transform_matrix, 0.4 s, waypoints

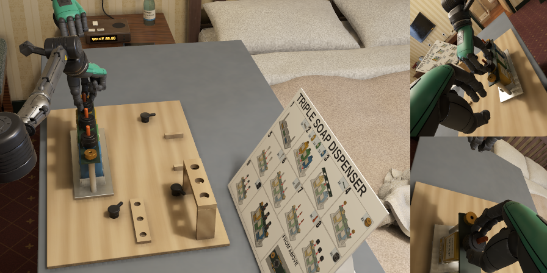R 494 100 142, 0 0 -100, 46 89 0, 27, tips 15 25 124, 24 66 125, 6 68 125, -10 40 62, -21 40 56. L 472 281 202, 13 -27 -96, -16 94 -28, 20, tips 15 -29 125, 24 -64 125, 6 -64 126, -10 -40 66, -21 -39 59. Base. Camera 483 -1174 902, 20 80 -56, 98 -22 4
right matrix: -0.886 0.465 -0.003 0.494 0.465 0.886 0.000 0.100 0.003 -0.001 -1.000 0.142; gripper: 0.027; thumb: 0.015 0.025 0.124; index: 0.024 0.066 0.125; middle: 0.006 0.068 0.125; ring: -0.010 0.040 0.062; little: -0.021 0.040 0.056
left matrix: -0.978 -0.164 0.126 0.472 -0.192 0.945 -0.266 0.281 -0.075 -0.284 -0.956 0.202; gripper: 0.020; thumb: 0.015 -0.029 0.125; index: 0.024 -0.064 0.125; middle: 0.006 -0.064 0.126; ring: -0.010 -0.040 0.066; little: -0.021 -0.039 0.059
base: 0.000 0.000 0.000

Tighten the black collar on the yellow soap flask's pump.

right matrix: -0.860 0.510 -0.003 0.494 0.510 0.860 0.000 0.099 0.003 -0.001 -1.000 0.142; gripper: 0.012; thumb: 0.016 0.044 0.119; index: 0.023 0.059 0.123; middle: 0.006 0.057 0.121; ring: -0.010 0.041 0.058; little: -0.021 0.040 0.053
left little: -0.022 -0.039 0.059
